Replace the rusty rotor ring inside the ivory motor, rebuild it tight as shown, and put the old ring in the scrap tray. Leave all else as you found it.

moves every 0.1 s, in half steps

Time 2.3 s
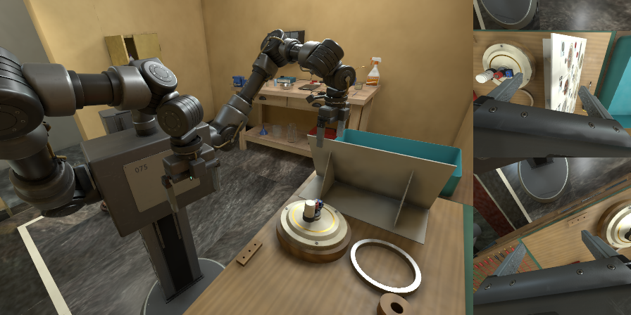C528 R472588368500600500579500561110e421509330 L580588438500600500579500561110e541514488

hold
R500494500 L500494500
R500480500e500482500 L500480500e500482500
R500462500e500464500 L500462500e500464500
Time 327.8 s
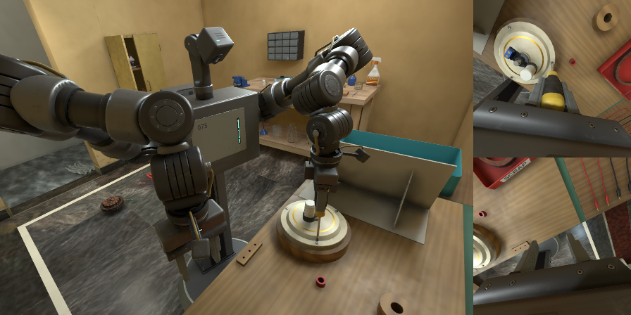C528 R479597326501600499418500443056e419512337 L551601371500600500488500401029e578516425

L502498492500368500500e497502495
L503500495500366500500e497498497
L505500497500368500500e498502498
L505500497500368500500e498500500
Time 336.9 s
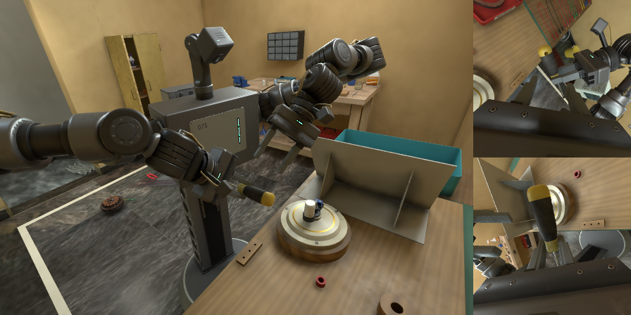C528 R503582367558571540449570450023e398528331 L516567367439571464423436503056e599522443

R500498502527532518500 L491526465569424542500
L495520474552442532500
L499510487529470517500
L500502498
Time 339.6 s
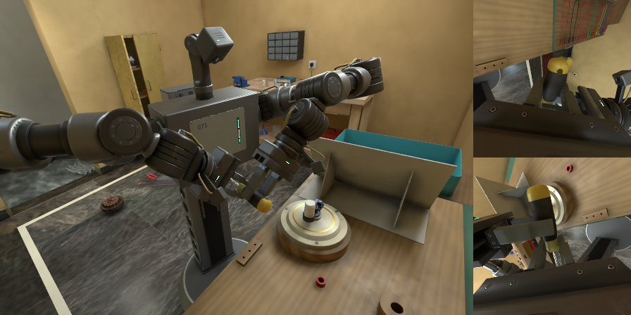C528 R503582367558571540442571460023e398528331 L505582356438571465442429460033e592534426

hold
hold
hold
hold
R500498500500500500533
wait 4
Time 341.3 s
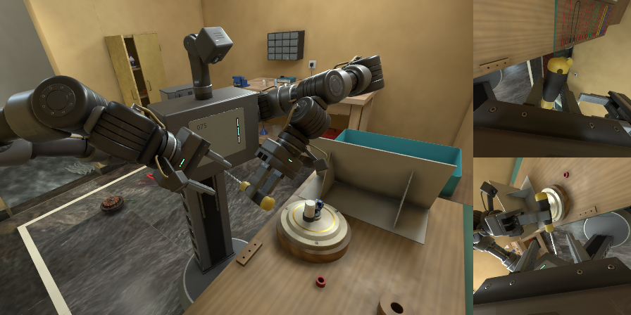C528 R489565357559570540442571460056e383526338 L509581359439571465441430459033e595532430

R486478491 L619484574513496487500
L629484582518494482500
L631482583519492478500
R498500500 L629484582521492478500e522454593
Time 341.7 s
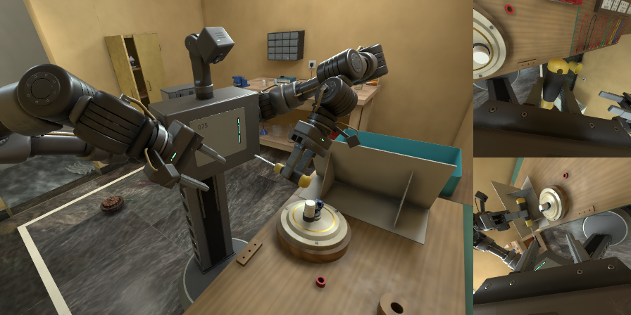C528 R487562356558571540442571460056e381526339 L533578373449580470436441450033e604526447

L631482583521492478500e513452591
L633482583521492478500
L635484583519492478500
L634486581520490476500
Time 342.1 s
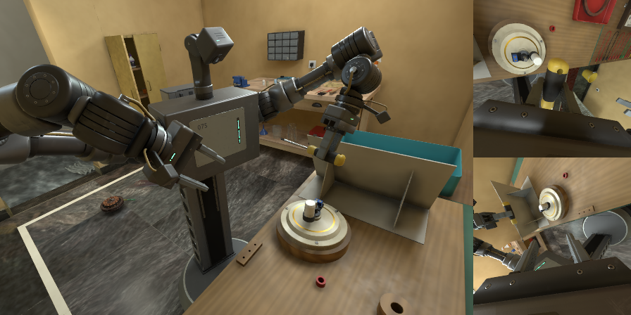C528 R487562356558571540442571460056e381526339 L560575389462590478432457440033e607519465

L632486581520490476500e481448567
L634488581520490476500e465432566
L637490582518490475500e465440558
L637494582516490475500e466450542
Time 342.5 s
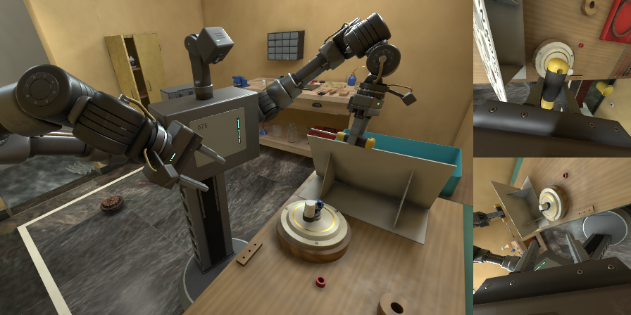C528 R487562356558571540442571460056e381526339 L586573404478597487431475432033e603509478

L638496580516490475500e469460530
L638500578516490475500e476468517
L639502576518490473500e484482507
L638514572515492479500e500498502
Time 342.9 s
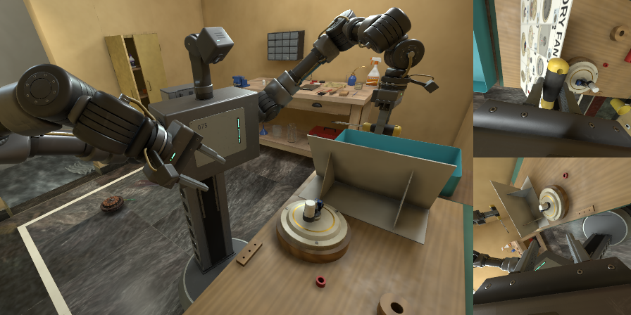C528 R487562356558571540442571460056e381526339 L613573420494600496433493426033e599503483

L636530563e518520502
L630554551503498495500e539546500
L624578540e551566493
L617596528e553578485
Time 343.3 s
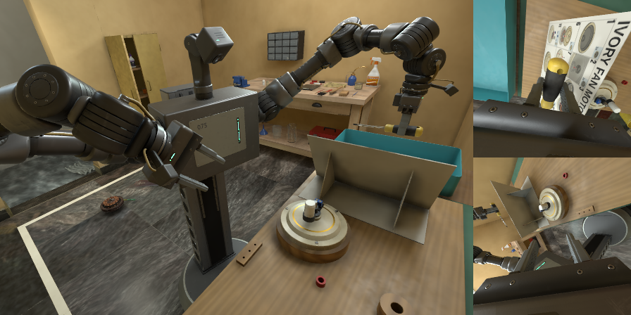C528 R487562356558571540442571460056e381526339 L638582430499600499435499424033e605511482

L608606520e549580474
L601612514e544582469
L596616511e539586462
L584624510e537592463
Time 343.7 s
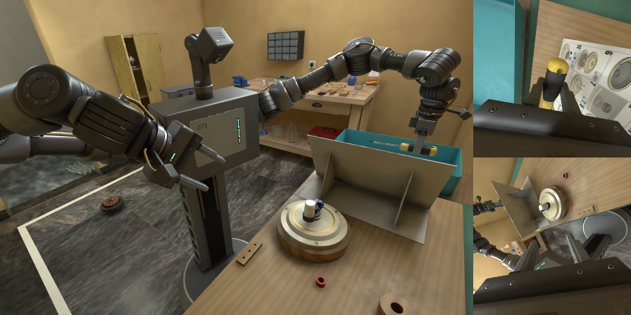C528 R487562356558571540442571460056e381526339 L658604433499600500435499424033e614527476

L564632508e535600473
L542642505e532602487
L522646503e528602496
L508636502e522598503
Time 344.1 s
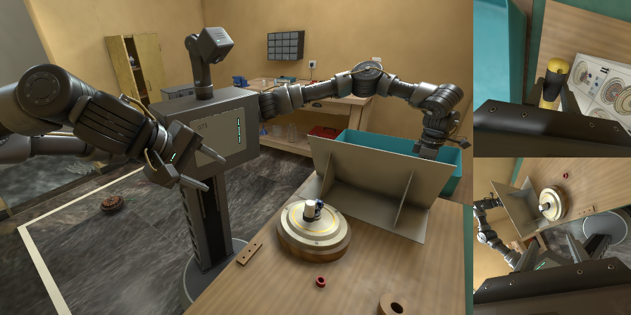C528 R487562356558571540442571460056e381526339 L667631434499600500435499424033e620546471

L502610500e515582505
L500580500e508560500
L500558500
L498538500
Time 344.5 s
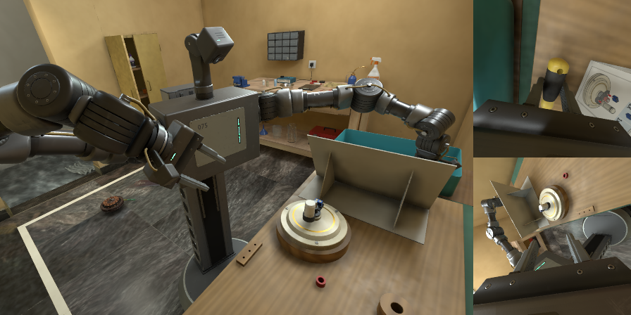C528 R487562356558571540442571459056e381526339 L667649434500600500435500424033e622559471

hold
L498504498
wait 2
L500500500500500500519
hold
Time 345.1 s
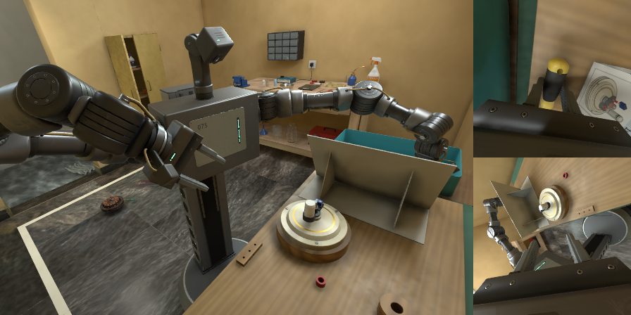C528 R487562356558571540442571460056e381526339 L667651434500600500435500424033e622561471

hold
hold
hold
hold
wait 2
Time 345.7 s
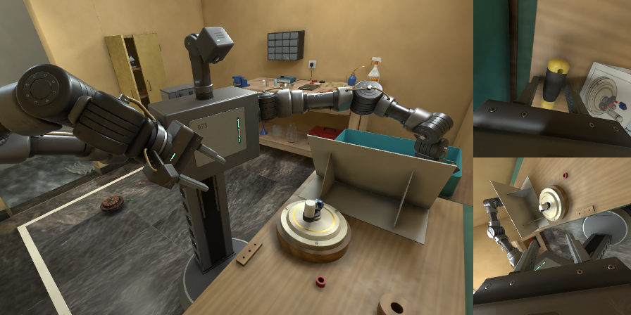C528 R487562356558571540442571460056e381526339 L667651434500600500435500424052e622561471

L500472502
L500438502
L500398500
L496374499
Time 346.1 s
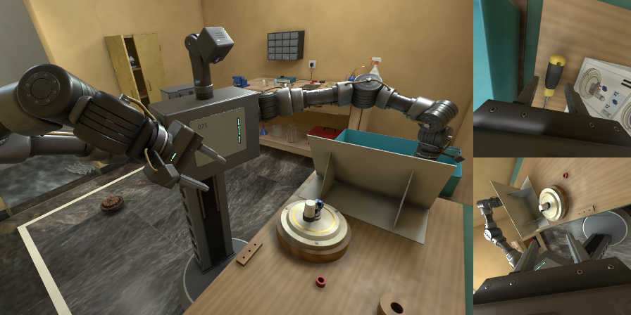C528 R487562356558571540442571460056e381526339 L667638434500600499435500424052e622555472

L490360498
L480356496e479412502
L461364493e475406513
L438370492502498500492e468400524
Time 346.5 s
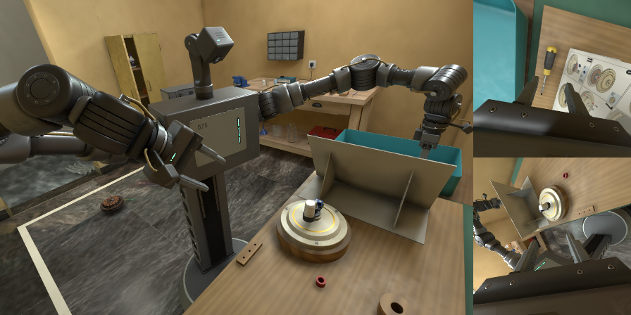C528 R487563356558571540442571460056e381526339 L662610433500600499435500424052e618538474

L418380490502492500500e462400533
L405386487502484500500e456402531
L399394484502472500500e453408526
L396402479502462502500e449414517
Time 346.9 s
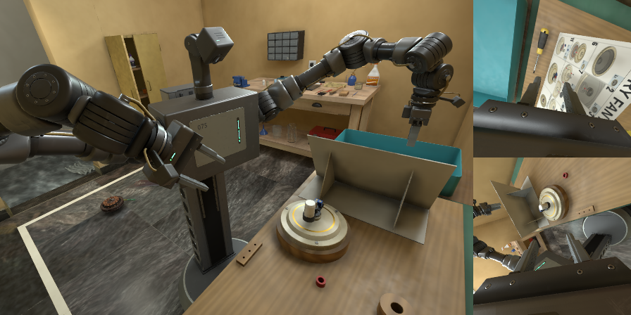C528 R487562356558571540442571460056e381526339 L644588430501600500445500416044e610519481

L391416465500458502500e450426503
L384430452500456502500e449432491
L381452435500458502500e453444473
L380472422502458502500e454452457
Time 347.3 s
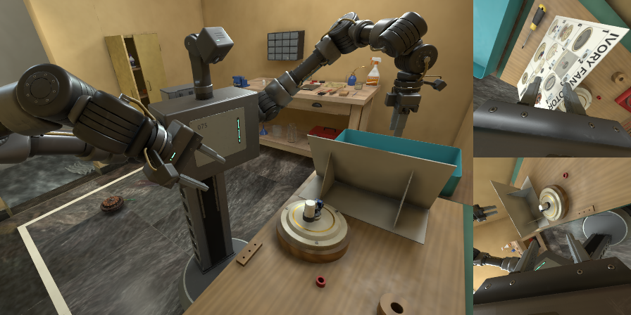C528 R487562356558571540442571459056e381526339 L621576421501600500472500404044e601505480

L380488414502456502500e464470443
L381498410500456502500e472484434
L384506406500458502500
L386512405500458502500e467494417
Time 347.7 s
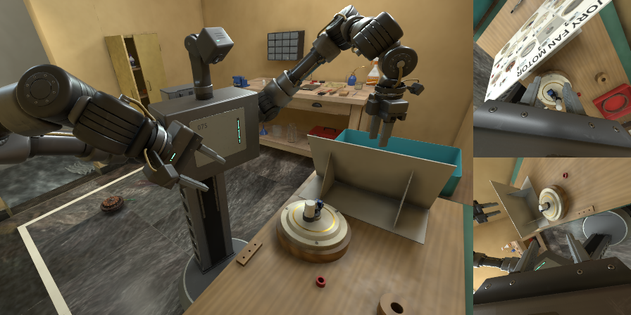C528 R487562356558571540442571460056e381526339 L599575403501600500500500400044e594501468

L391520402500458502500e461496409
L393532400500456502500e460506403
L398546397500456502500e466524396
L407556395498458502500e467538392
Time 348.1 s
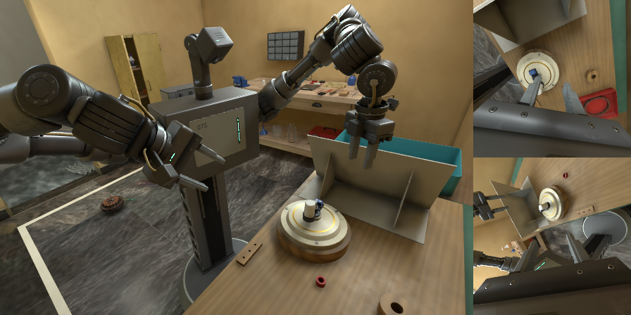C528 R487562356558571540442571460056e381526339 L578582384501600501529500404044e586502449

L413566395498458502500e463548389
L418572398498458502500e457554390
L420576400500456502500
L423582403498456500500
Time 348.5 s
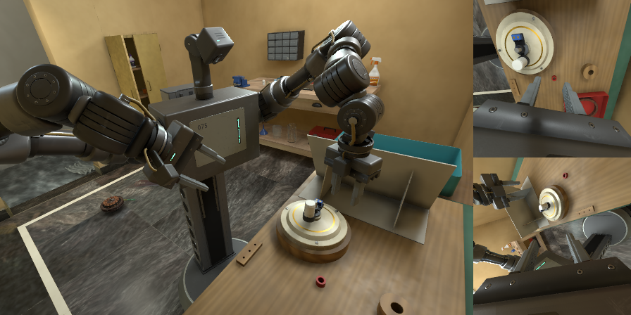C528 R487562356558571540442571460056e381526339 L563595365500600501556501417044e577512428

L430596411498458500500
L439612423498460500500
L455628443498464502500
L469634462498472502500
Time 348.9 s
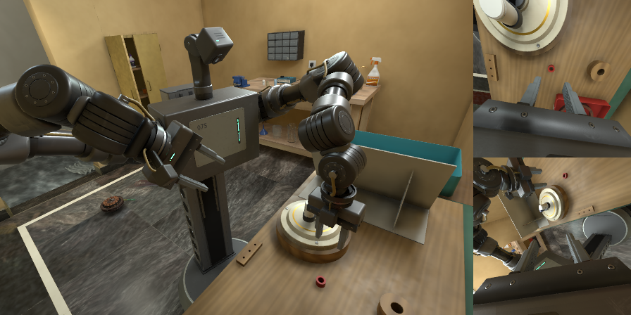C528 R487563356558571540442571460056e381526339 L552617351500600501575500434044e568529411

L484620480
L492594492
L498554500
L500522502
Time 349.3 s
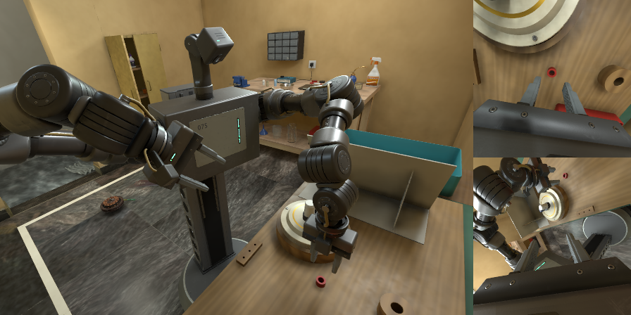C528 R487562356558571540442571460056e381526339 L550633350500600500577500437044e569542406

L500504500
hold
hold
L498530498
L497558497500498500500
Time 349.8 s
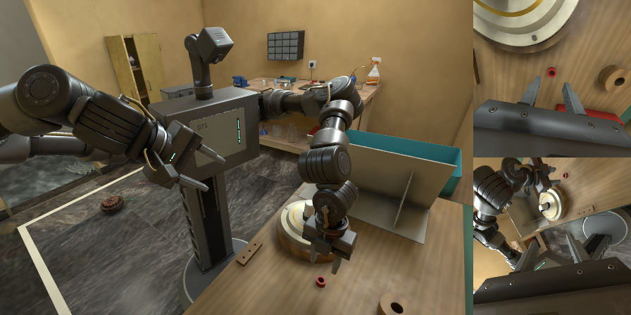C528 R487562356558571540442571460056e381526339 L550635349500600500577500437044e569543405

L497576497
L498572498
L500560498
L500544502
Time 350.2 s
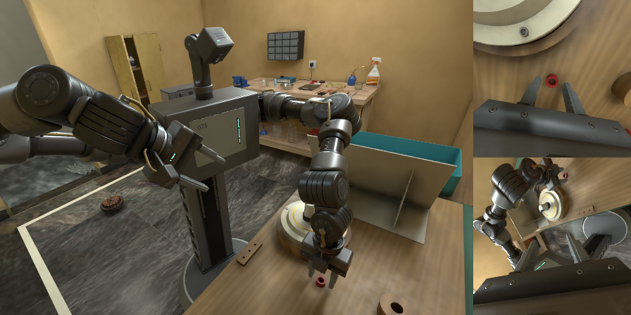C528 R487563356558571540442571460056e381526339 L550649349500600500578500437044e568554403

L500524502
L500510500
hold
L500500500
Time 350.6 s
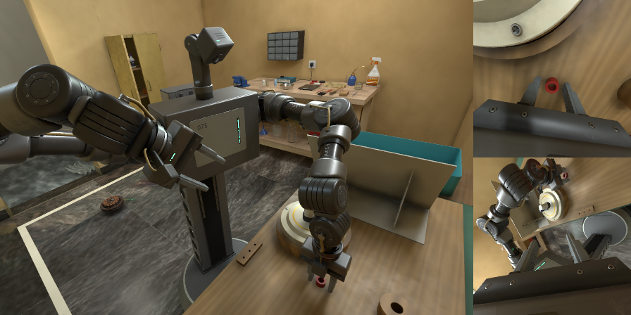C528 R487562356558571540442571460056e381526339 L550652349500600500578500437044e568556402

hold
L500498500500500500460
L500498500500500500460
L500500500500500500460
L500500500500500500469
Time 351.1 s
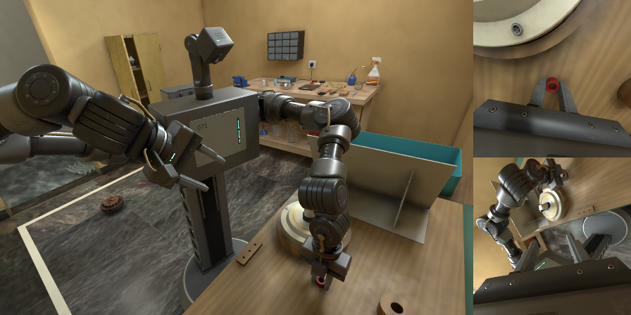C528 R487562356558571540442571460056e381526339 L550652349500600500578500437024e568556402

hold
hold
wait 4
L500474502
L500442502e500452508
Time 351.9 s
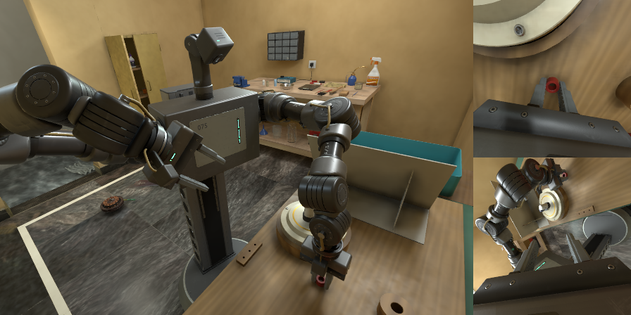C528 R487563356558571540442571460056e381526339 L550649349500600500578500437024e568555403

L500406500
L500386502
L500374508
L502374521
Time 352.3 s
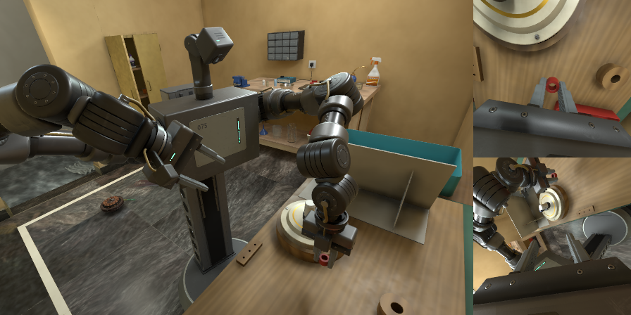C528 R487562356558571540442571460056e381526339 L550627350500600499578499437024e568540406

L505386544
L507400569e536416559
L510426594e549418576
L512452613e559434583
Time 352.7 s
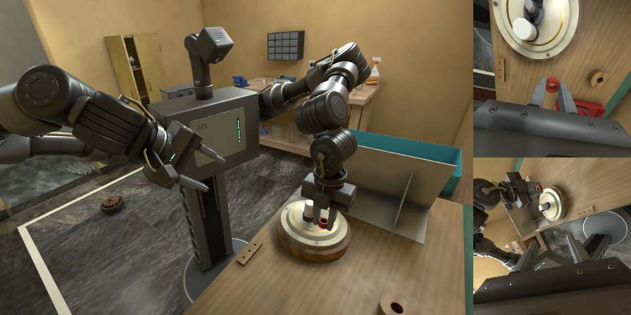C528 R487563356558571541442571460056e381526339 L551609364501600499578499437024e575524417

L511478625e572462584
L511494625e572480580
L510502611
L508504586
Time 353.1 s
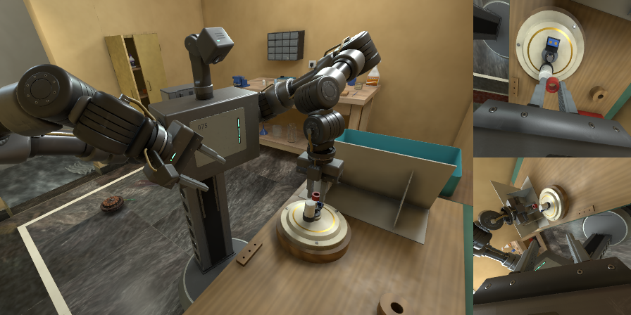C528 R487562356558571540442571460056e381526339 L554607387500600499578499437024e588518433

L503504550
hold
L500500502
hold
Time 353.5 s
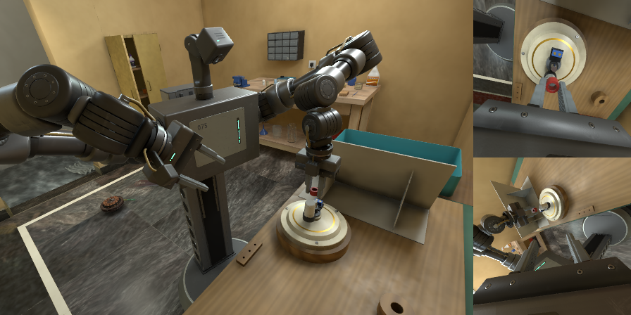C528 R487563356558571540442571460056e381526339 L554607391500600500578500437024e592518436

hold
L508522512
L514542520
L515552518
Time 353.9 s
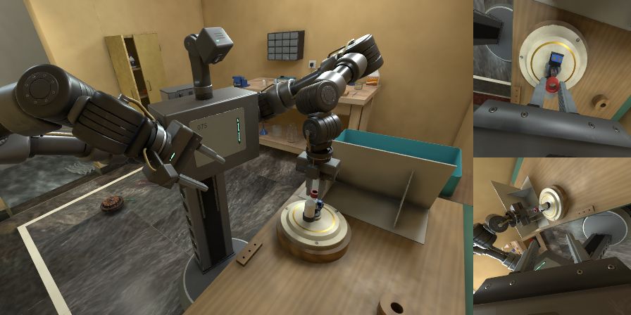C528 R487562356558571540442571460056e381526339 L555612393500600500578500437024e594521437

L508544508
L502534502
L498524500
L498514500
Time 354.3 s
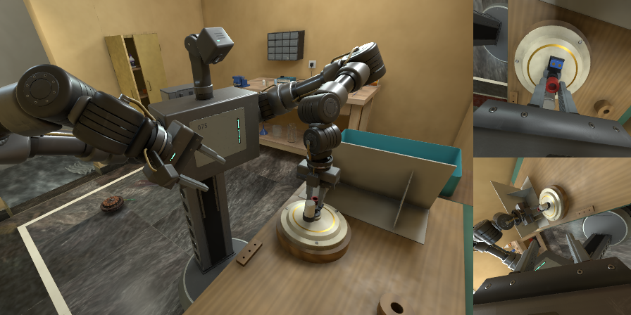C528 R487562356558571540442571460056e381526339 L556619393500600500578500437024e596526435

hold
hold
hold
hold
L500508500
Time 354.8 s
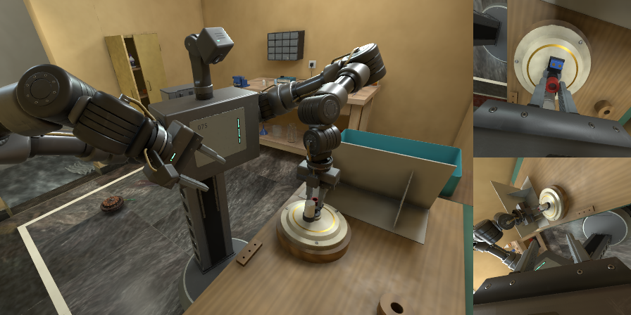C528 R487562356558571540442571460056e381526339 L556619394500600500578500437024e596526435

L500516500
L500522500e500508492
L500522502
L500522502
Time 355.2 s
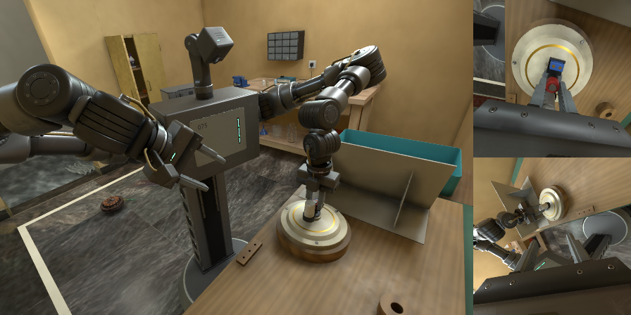C528 R487562356558571540442571460056e381526339 L556622393500600500578500437024e596528433

L500524502
L500526500
hold
hold
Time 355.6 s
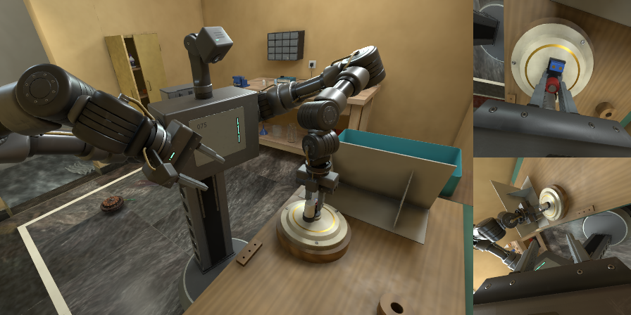C528 R487562356558571540442571459056e381526339 L556623393501600499578499437024e596528433

hold
hold
L500506502
L500496502
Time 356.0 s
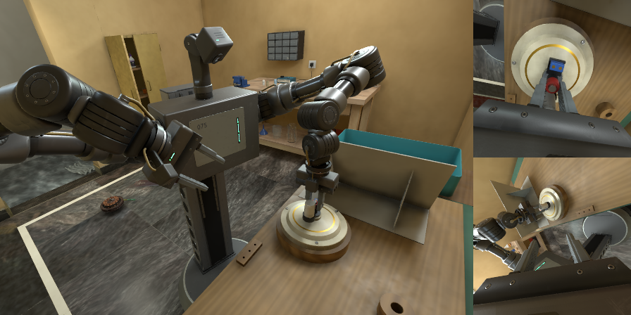C528 R487563356558571540442571460056e381526339 L556623393501600499578499437024e596528433

L502492500
hold
L500492502
hold
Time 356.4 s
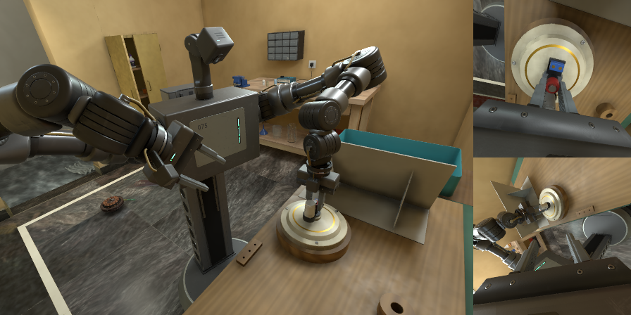C528 R487562356558571540442571460056e381526339 L556623394500600500578500437024e596528433

hold
L498496500
L498498500500500500520
hold
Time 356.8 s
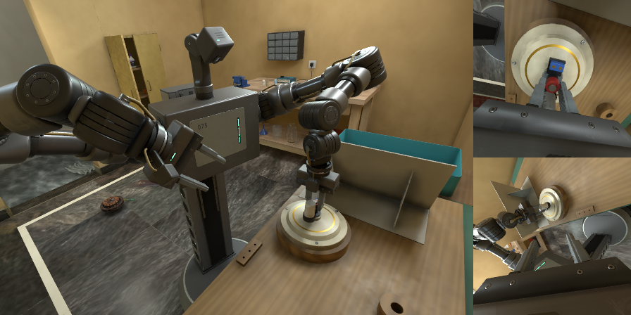C528 R487562356558571540442571460056e381526339 L556623393500600500578500437033e596528433

L500500500
hold
L502498502
L500474502
